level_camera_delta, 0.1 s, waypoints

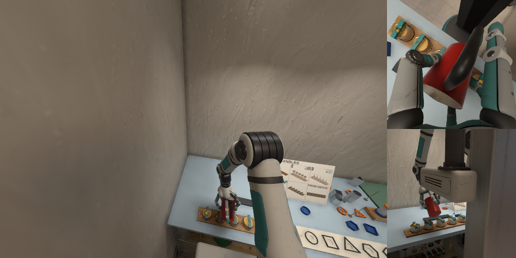R 211 852 359, 14 90 -40, -84 33 44, 76, tips 0 -46 146, 99 -33 140, 25 38 146, -27 39 146, -89 -29 145. Base. Camera 1854, 0 59 81, 100 0 0

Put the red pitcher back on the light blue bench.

R536513553518506498485t500526491i501500500m488479492r514479493l500500500 B500500500
